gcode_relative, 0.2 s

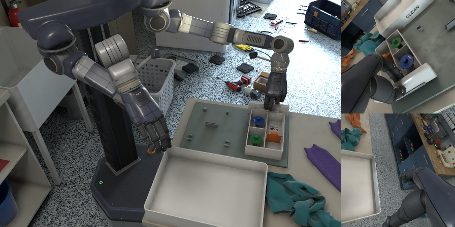R 588 -180 336, 0 0 -100, 100 0 0, 96, tips 15 -12 123, 21 106 124, 4 106 125, -13 107 122, -28 104 102. L 564 379 80, 1 2 -100, -56 83 1, 9, tips 15 -33 124, 24 -57 125, 8 -57 125, -10 -43 56, -22 -42 51. Base. Camera 1114 -493 970, -59 42 -68, 62 78 -6

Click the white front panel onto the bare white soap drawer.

T2 G91 G1 X-0.4 Y0.6 Z-4.9 A0.0 B0.0 C0.0 S0.0
